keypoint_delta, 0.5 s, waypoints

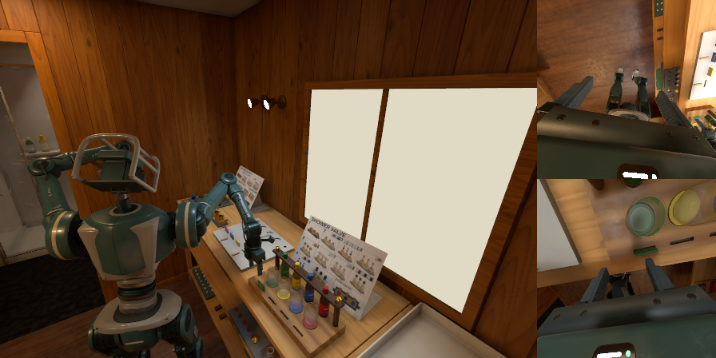R -60 768 907, 3 100 2, 57 0 -82, 64. L -694 458 1139, 0 100 0, 99 0 16, 110. Base. Camera 893, 0 34 94, 100 0 0

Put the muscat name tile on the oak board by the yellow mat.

R404518668501501502498501500 L500500500500500501500500501 B500500500
